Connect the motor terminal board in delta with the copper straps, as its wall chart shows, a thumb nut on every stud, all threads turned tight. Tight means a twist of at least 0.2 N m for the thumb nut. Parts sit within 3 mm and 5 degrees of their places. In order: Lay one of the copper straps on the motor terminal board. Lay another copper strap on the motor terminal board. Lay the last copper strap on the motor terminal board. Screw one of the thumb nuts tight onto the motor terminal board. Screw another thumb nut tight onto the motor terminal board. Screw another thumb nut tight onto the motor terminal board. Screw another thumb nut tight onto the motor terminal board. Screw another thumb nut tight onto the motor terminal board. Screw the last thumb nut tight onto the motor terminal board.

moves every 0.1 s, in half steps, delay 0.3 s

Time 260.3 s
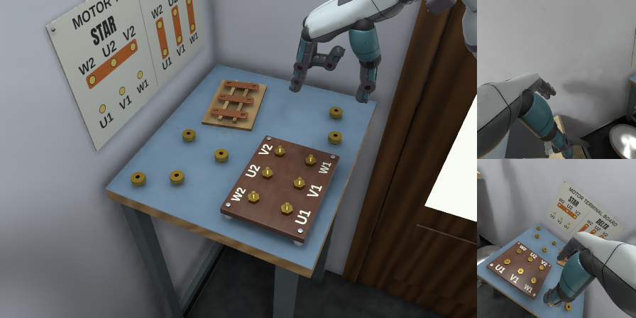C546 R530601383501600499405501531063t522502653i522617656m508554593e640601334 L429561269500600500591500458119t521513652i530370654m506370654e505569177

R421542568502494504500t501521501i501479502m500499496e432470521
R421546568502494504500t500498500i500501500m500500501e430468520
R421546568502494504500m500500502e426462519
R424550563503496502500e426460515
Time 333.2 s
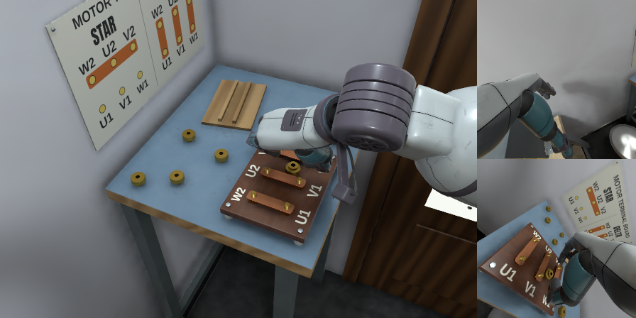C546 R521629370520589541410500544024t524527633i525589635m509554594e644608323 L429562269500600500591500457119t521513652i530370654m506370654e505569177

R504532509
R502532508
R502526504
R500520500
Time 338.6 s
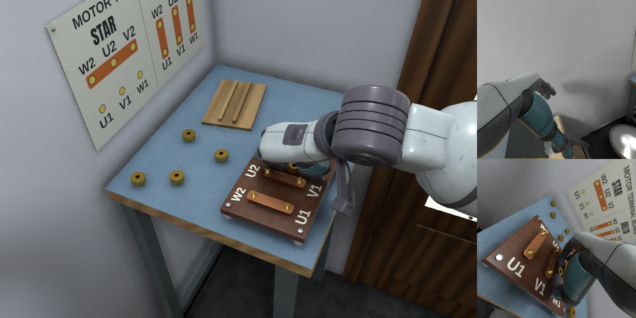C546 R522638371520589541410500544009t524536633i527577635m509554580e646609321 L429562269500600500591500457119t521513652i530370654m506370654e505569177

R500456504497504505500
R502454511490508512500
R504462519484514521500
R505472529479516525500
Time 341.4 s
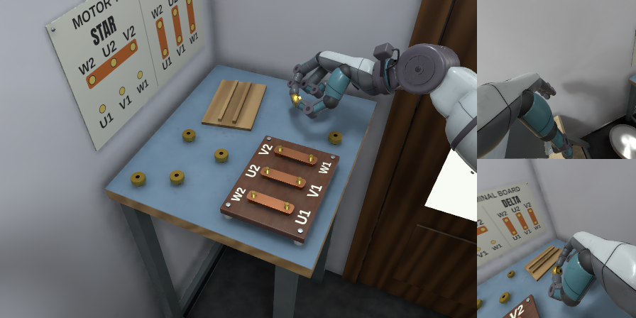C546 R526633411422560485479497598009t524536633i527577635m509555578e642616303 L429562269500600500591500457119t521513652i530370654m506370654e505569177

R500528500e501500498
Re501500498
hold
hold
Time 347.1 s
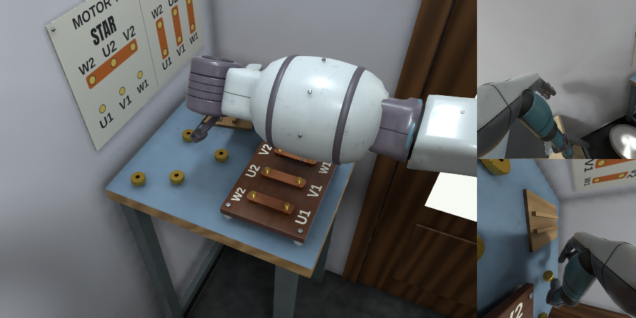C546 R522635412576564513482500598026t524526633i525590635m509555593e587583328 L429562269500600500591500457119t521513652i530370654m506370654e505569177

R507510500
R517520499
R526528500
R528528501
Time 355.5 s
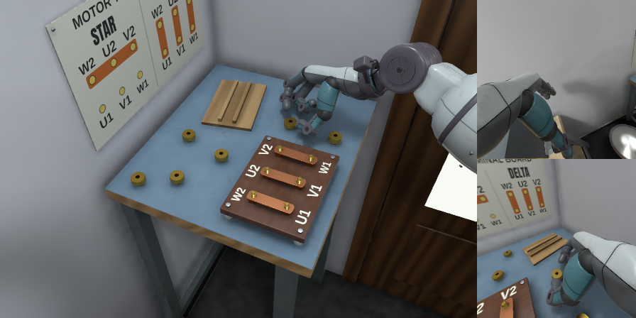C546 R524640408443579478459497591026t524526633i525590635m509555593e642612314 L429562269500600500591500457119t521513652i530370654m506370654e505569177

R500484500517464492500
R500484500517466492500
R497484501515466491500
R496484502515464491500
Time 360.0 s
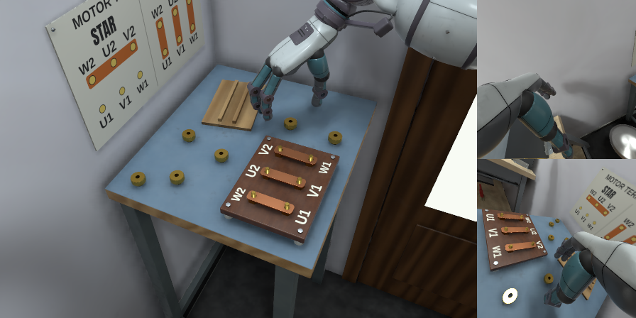C546 R524630407500600500403500474082t521509653i533609655m509613655e639582354 L429562269500600500591500457119t521513652i530370654m506370654e505569177

Rt500508500i500489500m500490500
Rt500508500i500489500m500489500
Rt500508500i500495500m500489500
Rt500502500i500496500m500495500
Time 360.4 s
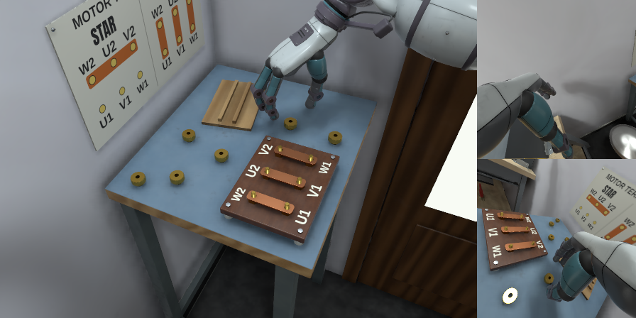C546 R524630407500600500403500474056t521521654i533595655m509599655e639582354 L429562269500600500591500457119t521513652i530370654m506370654e505569177

Rt500503500m500496500
Rt500502499i500497499m500498499
Rt500507499i500496499m500496499
Rt500501500i500501500m501500500
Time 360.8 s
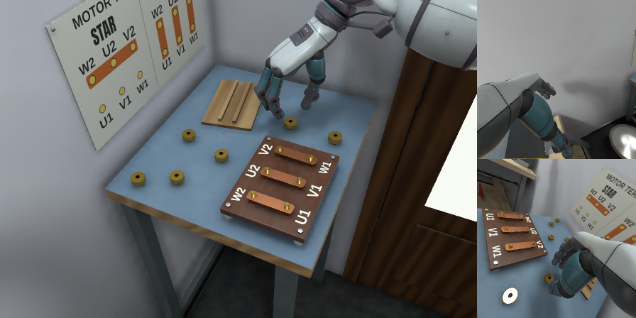C546 R524630407500600500403500474039t521528654i533586655m509588655e639582354 L429562269500600500591500457119t521513652i530370654m506370654e505569177

R502508501m500500501
R502520501
R503532499
R501538498
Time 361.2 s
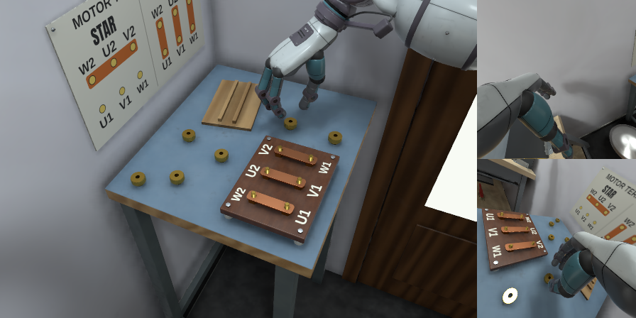C546 R524630407500600500403500474033t521532653i533584654m509586654e639582354 L429562269500600500591500457119t521513652i530370654m506370654e505569177

R500536500
R500528500
R501514503
R502506501
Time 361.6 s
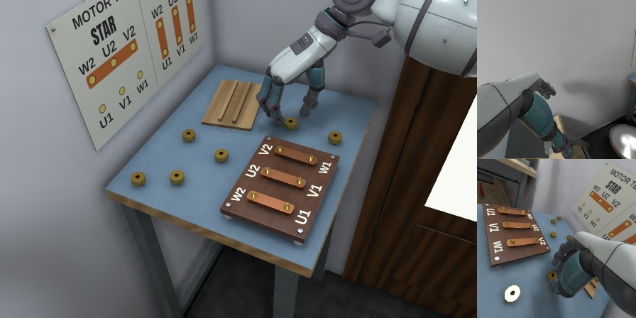C546 R524637407500600500404500474035t521531653i533586655m509586655e638584353 L429562269500600500591500457119t521513652i530370654m506370654e505569177

hold
Rt500501500m500499500
Rt500504500i500497500m500495500
Rt500508500i500493500m500492500
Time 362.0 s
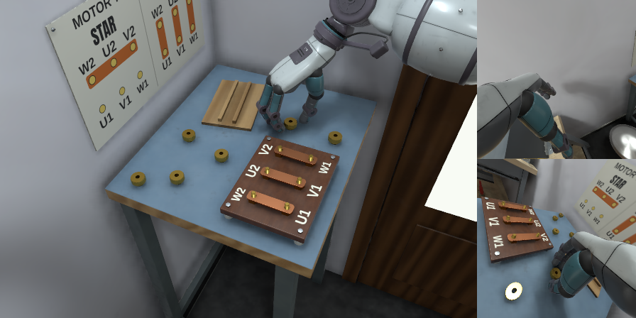C546 R524640407500600500404500474035t521531653i533586655m509586655e638584352 L429562269500600500591500457119t521513652i530370654m506370654e505569177

R500502500t500510500i500490500m500490499
Rt500504500i500493500m500494499
Rt500499500i500495500m500500499
Rt500504499i500499500m500498499
Rt501510498i500497499m500495499
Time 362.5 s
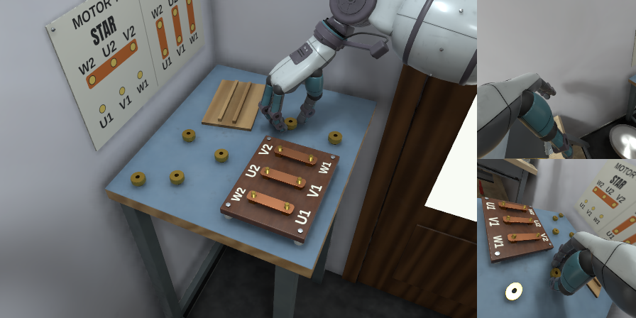C546 R524640407500600500404500474020t521538654i533578655m509578655e638584352 L429562269500600500591500457119t521513652i530370654m506370654e505569177

Rt501512497m500494499
Ri499496498m500495498
Rt501511497i499495499m500494498
hold
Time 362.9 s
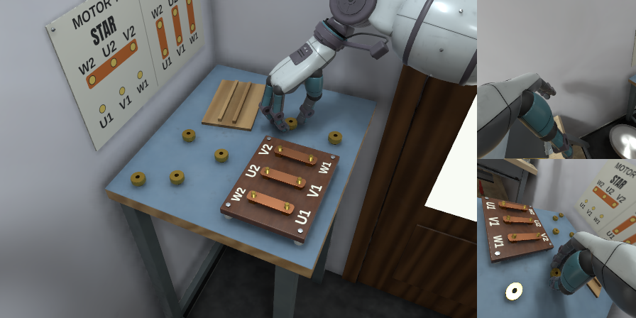C546 R524640407500600500404500474018t521538653i534577655m509577655e638584352 L429562269500600500591500457119t521513652i530370654m506370654e505569177

Ri499495499
hold
hold
R500478500
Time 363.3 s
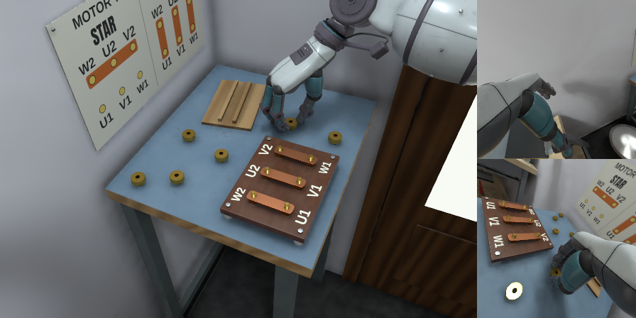C546 R524640407500600500404500474018t522539653i534577655m509577655e638584352 L429562269500600500591500457119t521513652i530370654m506370654e505569177

R499454497
R501426491500496500500t500511497i499494498
R505418477500490500500t500510497i499495498
R510434452500478500500t500511497
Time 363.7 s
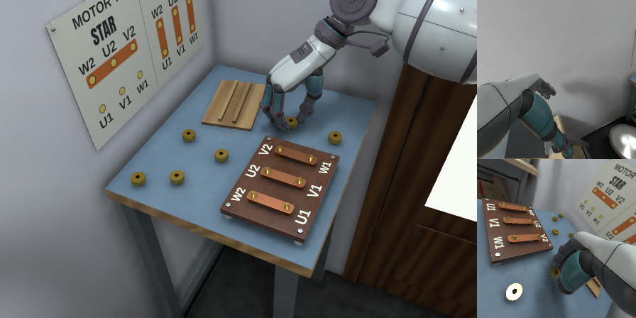C546 R524636407500600500403500474018t522539653i534577655m509577655e639584353 L429562269500600500591500457119t521513652i530370654m506370654e505569177

R514462426498468499500t500513497i499494498m500493497
R517488411498462499500t500514496m500492497
R518498409498460499500t501515496i499493498
R518504409498460499500
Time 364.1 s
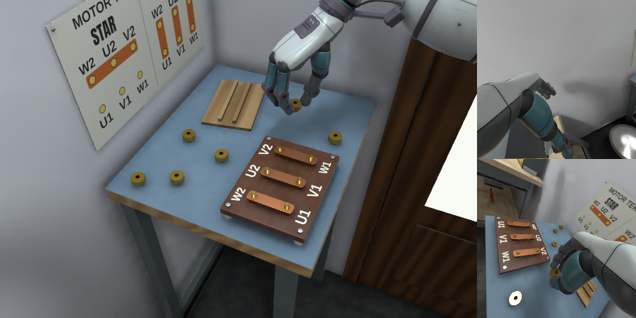C546 R526623398500600501408500461018t522539653i533577654m509577655e643582355 L429562269500600500591500457119t521513652i530370654m506370654e505569177

R517510414498464499500e509516487
R513518435498472499500
R508522458497482498500
R503516481497490498500
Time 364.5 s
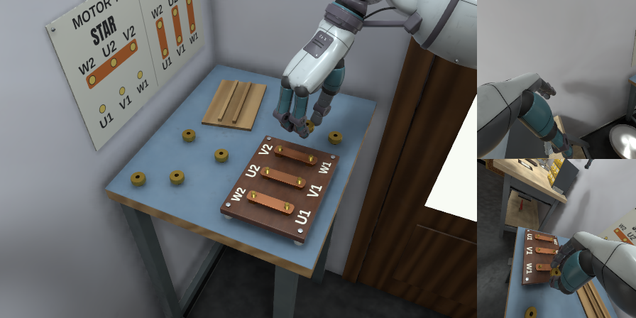C546 R530623381500600502421501438017t522539653i534576654m509577655e647584353 L429562269500600500591500457119t521513652i530370654m506370654e505569177

R500508493t500510498i499495499m499494498
hold
Rt500510497
R501500498
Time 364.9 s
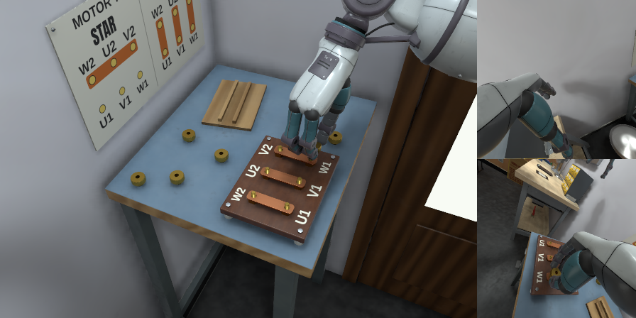C546 R530626375500600500427500432017t522539653i534577655m509577655e647586352 L429562269500600500591500457119t521513652i530370654m506370654e505569177

hold
hold
hold
hold
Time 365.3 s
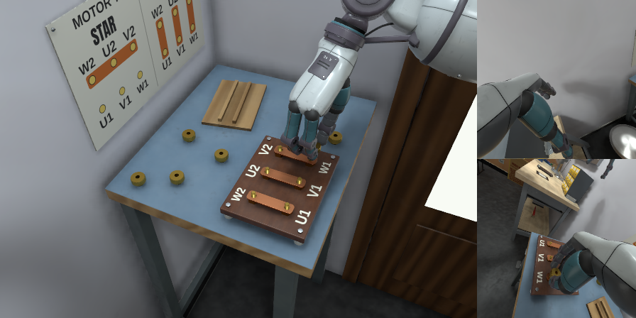C546 R531626375500600500427500432018t522539653i534577655m509577655e647586352 L429562269500600500591500457119t521513652i530370654m506370654e505569177

hold
R500508500
R499516502
R499520502
R499516502500504500500
R500510500502520501500
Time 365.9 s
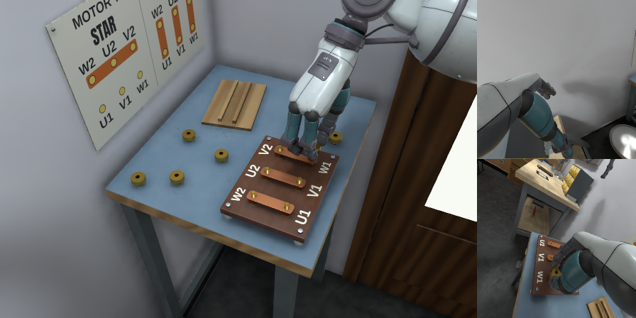C546 R531627375500600500427500432018t522539653i534577655m509577655e647586351 L429562269500600500591500457119t521513652i530370654m506370654e505569177

R501506498500534500500t500512497i499494498
R501500498499528502500t500513497m500493497
Rt501515496i499493498m500492497
Ri499494498
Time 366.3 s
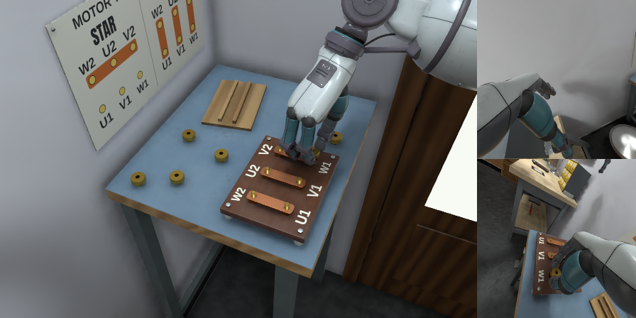C546 R530629375500600500419500441017t521539653i533576655m508577655e650588350 L429562269500600500591500457119t521513652i530370654m506370654e505569177

hold
hold
R500502500500518500500
R500502500500534500500t501511497i499495498m500494497
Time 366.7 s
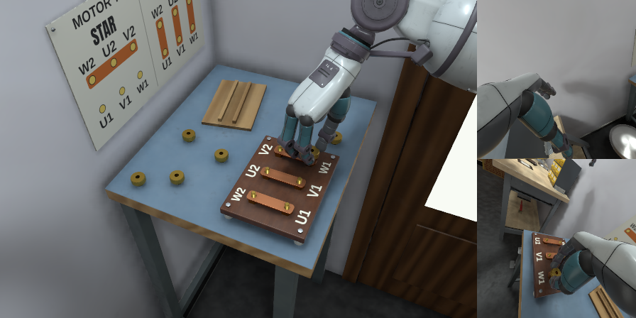C546 R530629375500600500416500445017t521539653i534576654m509577655e651589349 L429562269500600500591500457119t521513652i530370654m506370654e505569177

R501502498500544500500t500504499i500498499m500498499
R501502498501542503500t500499500i500500501m500501500
R498500499498528511500i500501500
R496498500495512518500t500499500
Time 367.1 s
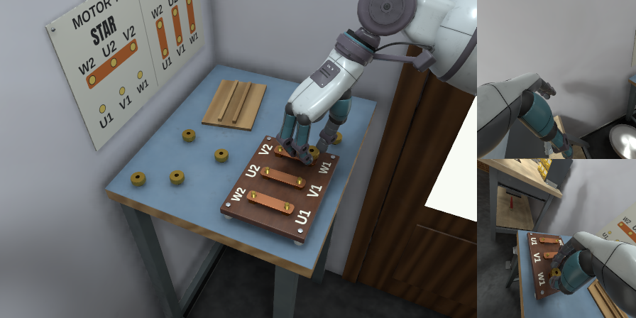C546 R530630375500600500407500462018t521538653i534576654m509577655e655591346 L429562269500600500591500457119t521513652i530370654m506370654e505569177

R492496497493502526500i500501500m500501500
R490494494492498531500t501499500i500503500m500503500
R491498477t501498499i500506500m500506500
R487500461498500511500t502501499e504522472
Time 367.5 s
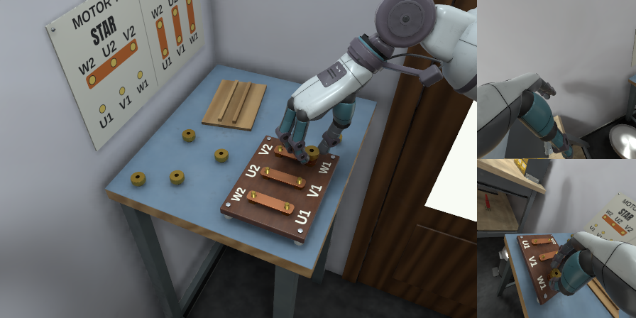C546 R529629375489599497404489474024t520533654i534577654m509578655e660595341 L429562269500600500590500457119t521513652i530370654m506370654e505569177

R468502458e481518478
R452500474t502507498
R448498507500500500500t501506499
R460502529t500504499
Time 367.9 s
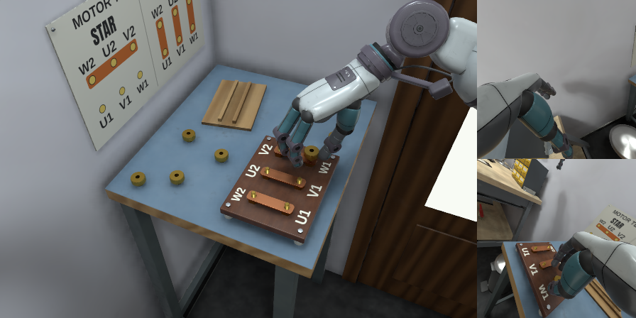C546 R526629369480598495406479475035t522528654i534583654m509584655e661599336 L429562269500600500590500457119t521513652i530370654m506370654e505569177

R483502541t499501500
R506500542t498499500
R531500534t497497501
R545502519
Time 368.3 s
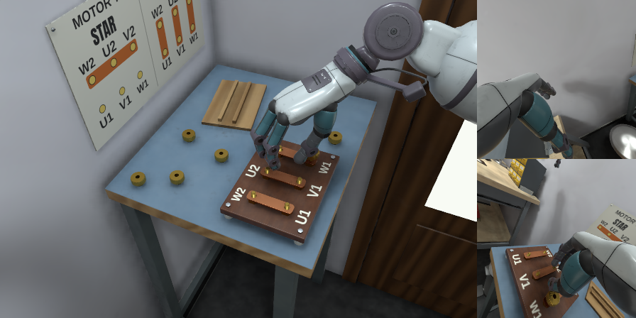C546 R518629372480598494406479475027t524536652i534583654m509584655e652598338 L429562269500600500591500458119t521513652i530370654m506370654e505569177

R549504498t498491502
R543504478t502487503
R527506458t506485503
R505506444t511490503
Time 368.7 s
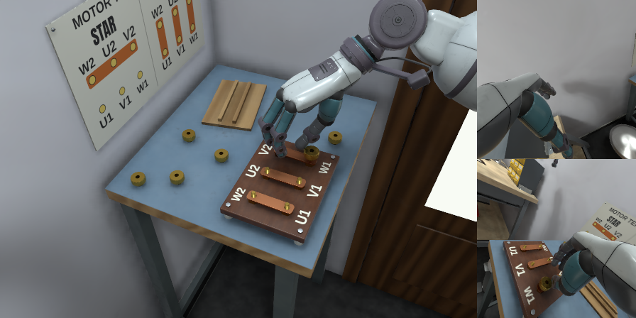C546 R524628377479598495406479475022t515542651i534583654m509584655e657597339 L429562269500600500591500457119t521513652i530370654m506370654e505569177

R474502452t511498501
R453498473t506503500e460510491
R451500507t502505500e450502501
R460502529t498506499
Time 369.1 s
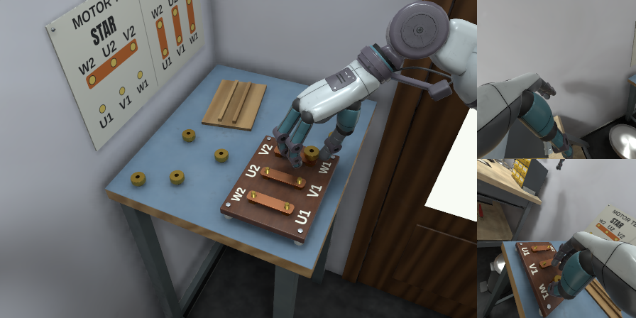C546 R526629369479598495406479475038t523525654i534583654m509584655e661599336 L429562269500600500590500457119t521513652i530370654m506370654e505569177

R484500544t495505499
R507502545t492503499
R532502535t493499500
R546504520t495495501
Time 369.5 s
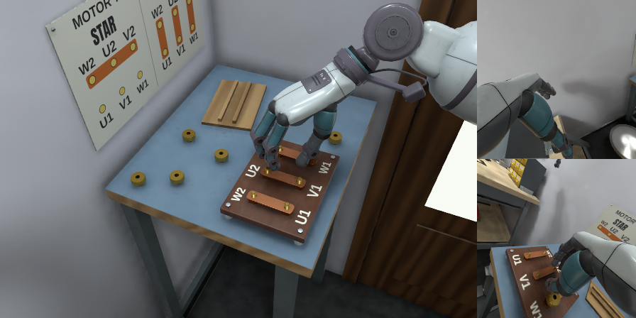C546 R518629372480598494406479475029t526534653i534583654m509584655e652598338 L429562269500600500591500458119t521513652i530370654m506370654e505569177

R550504499t498492501
R545504479t502490502
R525504457t506490502
R503502447t510495502
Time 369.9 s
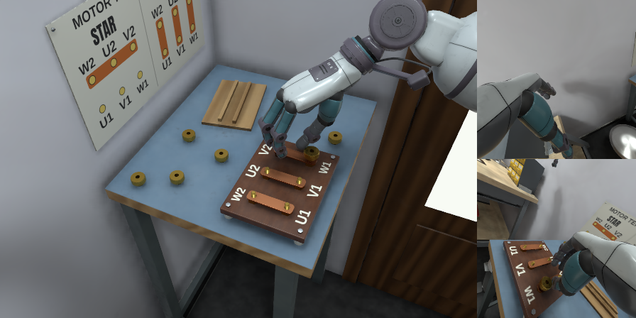C546 R525629377479598495406479475026t514538652i534583654m509584655e657597339 L429562269500600500591500457119t521513652i530370654m506370654e505569177

R474500455t510501501
R452500474t507506500
R449500505t503506499
R460502529t500505499
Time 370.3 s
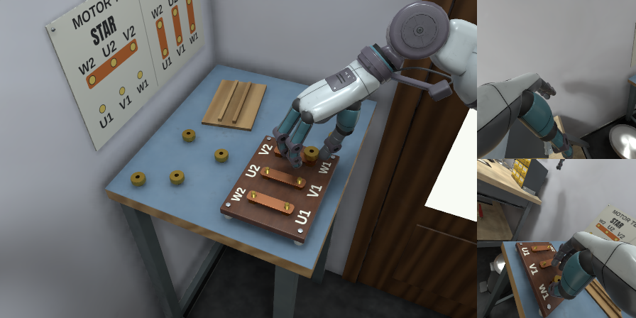C546 R526629369480598495406479475038t522525654i534583654m509584655e661599336 L429562269500600500590500457119t521513652i530370654m506370654e505569177

R485502542t498504499
R508502543t495501500e491494511
R532502535t495499500e516496505
R546504520t495495501
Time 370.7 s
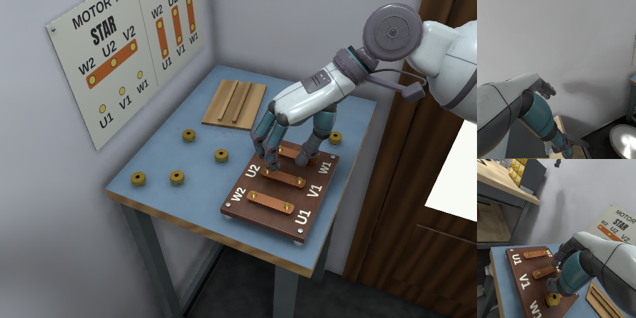C546 R518629372480598495406479475029t527535653i534583654m509584655e652598338 L429562269500600500591500458119t521513652i530370654m506370654e505569177

R550502499t497490502
R546506477t500486503
R529506459t505484503
R507508445t511487503
